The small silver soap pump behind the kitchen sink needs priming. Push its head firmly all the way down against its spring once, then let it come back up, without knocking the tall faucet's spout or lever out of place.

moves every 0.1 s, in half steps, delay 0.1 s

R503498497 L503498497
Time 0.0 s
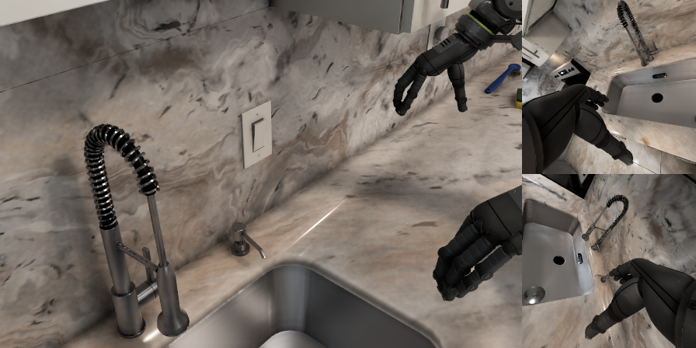C532 R566595449500600500400500497081t513490603i518589604m503590605r489590602l476588586e654586439 L553591347500600500600500503081t513510603i518411604m503410605r489410602l476412586e619569288

Rt506503501i500503499m500501500
Rt531522501i501508497m500508499r500503499
Rt549548489i503521488m500521494r499511496l498504498
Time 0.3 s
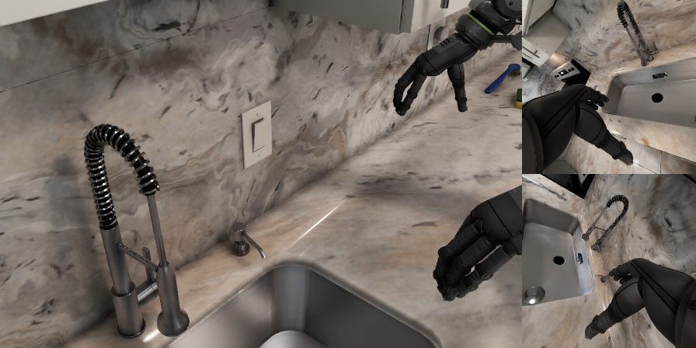C532 R566595449500600500400500497081t516491604i518590604m503590605r489590602l476588586e654586439 L554591347500600500600500503081t513510603i518411604m503410605r489410602l476412586e619569288

Rt544570472i504527481m500528489r497524487l495508494
Rt511576460i504524481m500526486r496526483l492513488
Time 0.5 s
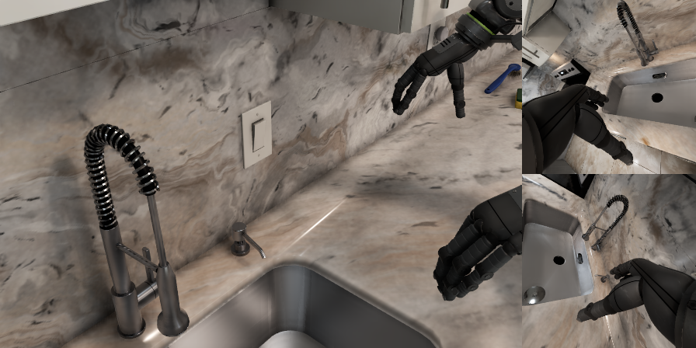C532 R566595449500600500400500497072t552518601i519602598m503603603r489597600l476589585e654586439 L554591347500600500600500503081t513510603i518411604m503410605r489410602l476412586e619569288

Rt490555468i502514486m500519486l492512488
Rt483530482i501503497m500508493r499507493l495507493
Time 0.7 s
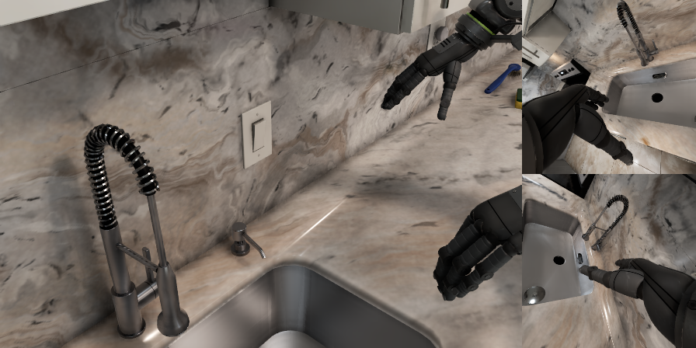C532 R566595449500600500400500497040t564566575i522618585m503620593r486615589l471596580e654586439 L554591347500600500600500503081t513510603i518411604m503410605r489410602l476412586e619569288

Ri501500500m501501499
Rt494499504i501492507m501474515r500491508l499499501
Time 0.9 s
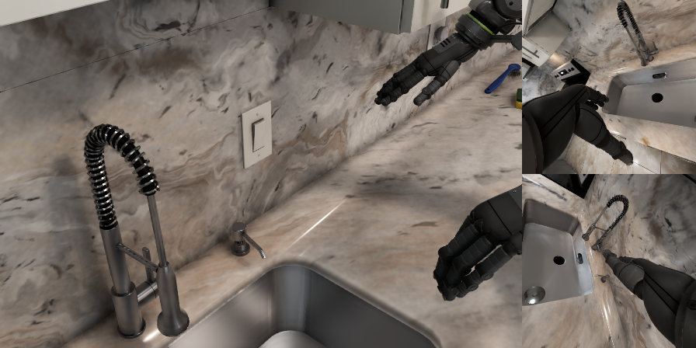C532 R566595449500600500400500497026t552583565i522619584m503626589r486618585l468599576e654586439 L554591347500600500600500503081t513510603i518411604m503410605r489410602l476412586e619569288

Rt492491511i502484513m501428510r502453517l502479511
Rt486485514i501477516m501412475r505419495l509444504
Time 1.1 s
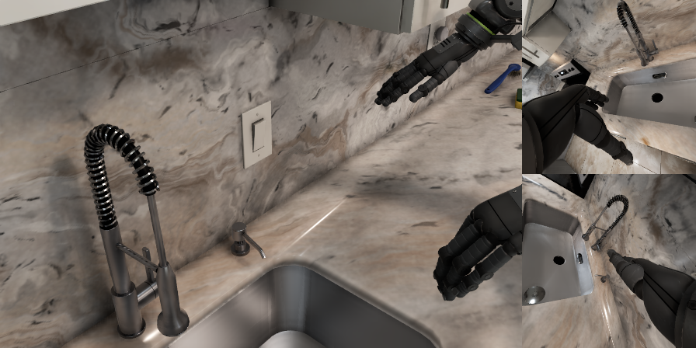C532 R566595449500600500400500497017t549584567i523615588m504612598r486614589l468598577e654586439 L554591347500600500600500503081t513510603i518411604m503410605r489410602l476412586e619569288

Rt481486510i501483511m500436451r506425460l513434477
Rt484491504i500489506r504458449l510455459
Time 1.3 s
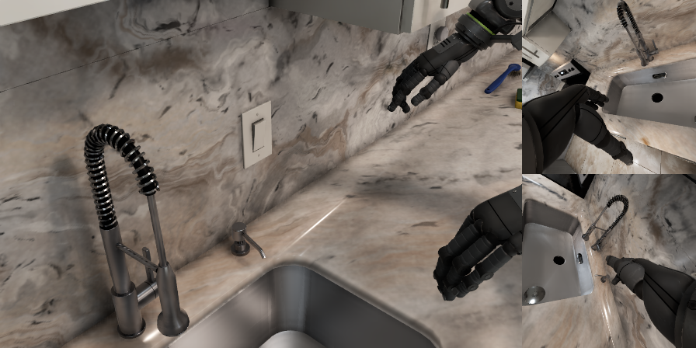C532 R566595449500600500400500497000t540574577i524601598m504543588r489555596l474561588e654586439 L554591347500600500600500503081t513510603i518411604m503410605r489410602l476412586e619569288

Rt491497499i500494502l506484467
Rt496498501i500497501m500500494r500500488l503500484
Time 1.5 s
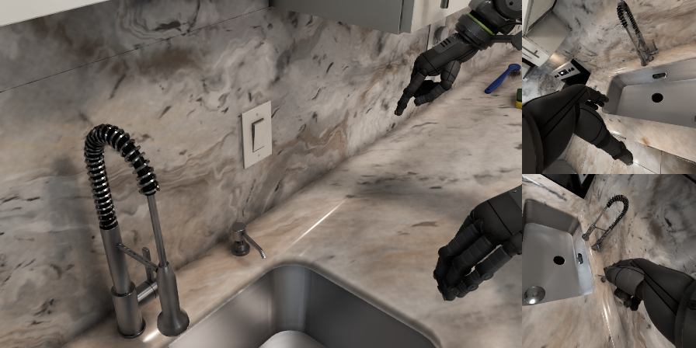C532 R566595449500600500400500497000t529569579i524595601m504534557r492531556l480530555e654586439 L554591347500600500600500503081t513510603i518411604m503410605r489410602l476412586e619569288

Rt500497502r500500496l501501494
R501508498500502500500
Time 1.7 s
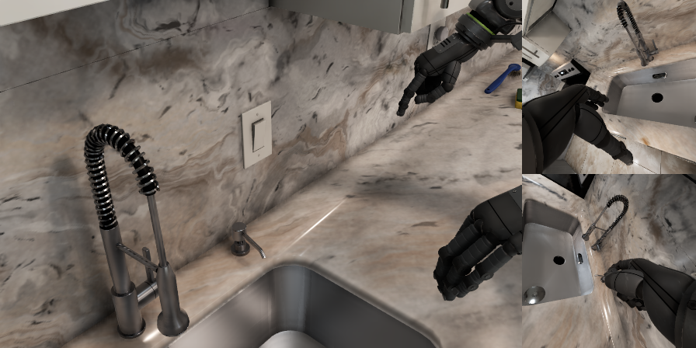C532 R566595449500600500400500497000t527568578i524592602m504534555r492531551l482531548e654586439 L554591347500600500600500503081t513510603i518411604m503410605r489410602l476412586e619569288

R497522497500504500500t500498501e503518518
R489544494501508503500t500499500e506526525
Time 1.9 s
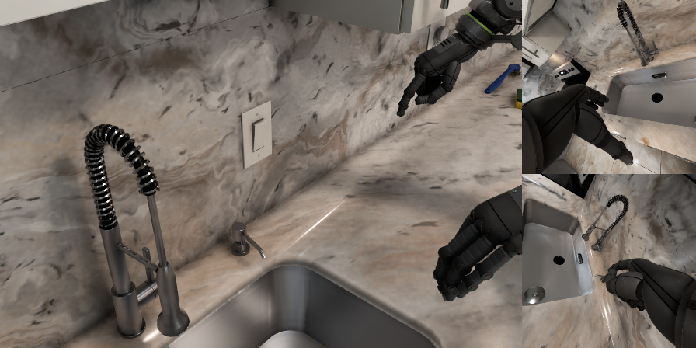C532 R566596449501600500400501498000t528566580i524592602m504534554r492531549l482532546e654586440 L554591347500600500600500503081t513510603i518411604m503410605r489410602l476412586e619569288

R481566494501510503500e507530530 L503500499
R468588496501514503500e503536535
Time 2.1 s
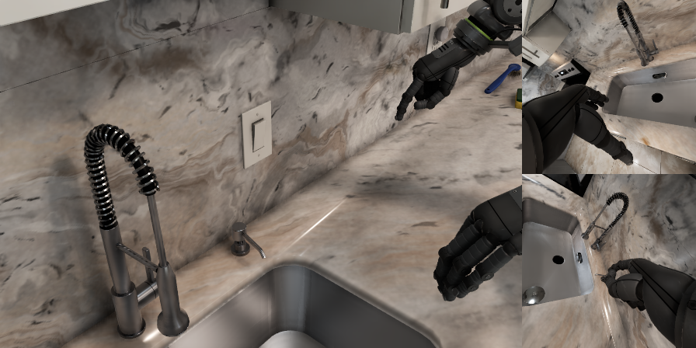C532 R565600449500600500400500500000t528566580i524592602m504534554r492531549l482532545e655589442 L554591347500600500600500503081t513510603i518411604m503410605r489410602l476412586e619569288

R457602496501516503500e493532534
R442610502501520504500e479534537
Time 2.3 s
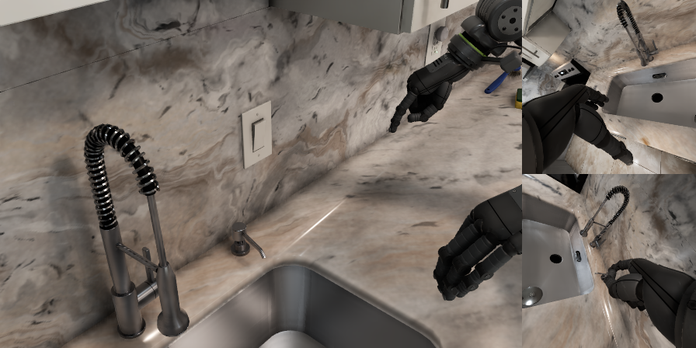C532 R562607449500600500400500504000t528566580i524592602m504534554r492531549l482532545e654592445 L554591347500600500600500503081t513510603i518411604m503410605r489410602l476412586e619569288

R432610507501520504500e465528535
R424606515501520504500
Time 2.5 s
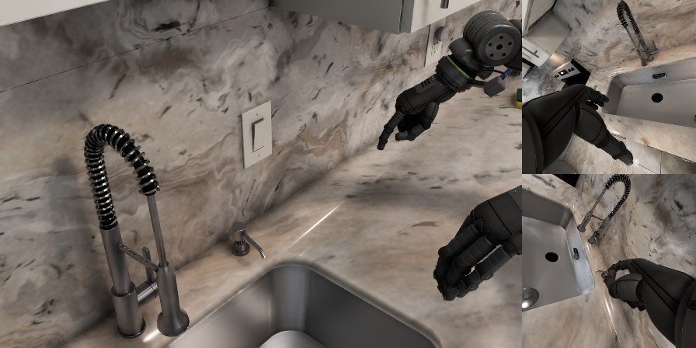C532 R558616449499600501400499509000t528566580i524592602m504534554r492531549l482532545e652594448 L554591347500600500600500503081t513510603i518411604m503410605r489410602l476412586e619568288

R416600519501520504500
R410592525501520504500
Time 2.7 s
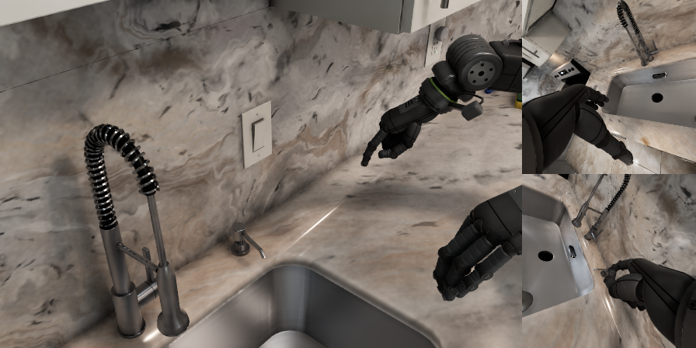C532 R551625451498600501401498515000t528566580i524592602m504534554r492531549l482532545e647595450 L554591348500600500600500503081t513510603i518411604m503410605r489410602l476412586e619568288

R404586530501520504500
R400580537503520505500e402494497
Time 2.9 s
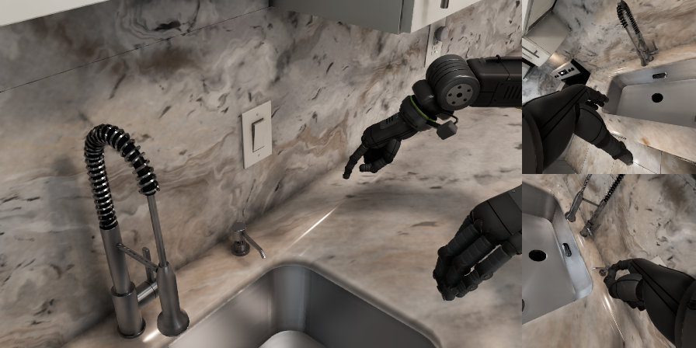C532 R544632453497600501402497520000t528566580i524592602m504534554r492531549l482532545e641594450 L554591347500600500600500503081t513510603i518411604m503410605r489410602l476412586e619568288

R395574539503522505500e396496491
R394570541503522505500e389502487
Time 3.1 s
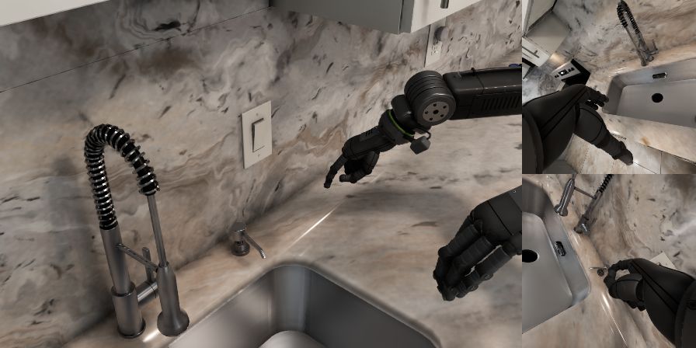C532 R536639456497600501403496525000t528566580i524592602m504534554r492531549l482532545e633594450 L554591347500600500600500503081t513510603i518411604m503410605r489410602l476412586e619568288

R391566542502522507500e383510485
R391566542502520507500e380518482
